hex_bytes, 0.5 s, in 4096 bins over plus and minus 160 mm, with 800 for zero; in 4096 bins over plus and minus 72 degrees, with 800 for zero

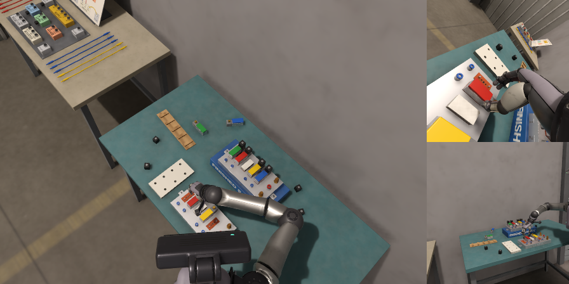R -26 1381 547, 0 100 0, -66 0 75, 36, tips 13 15 104, 20 64 106, 6 64 105, -8 34 55. Base. Camera 2323, 3 86 51, 100 -4 0

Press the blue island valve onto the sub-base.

8067EA7F68008008008CE80080080080080080080080080080080080087087680C
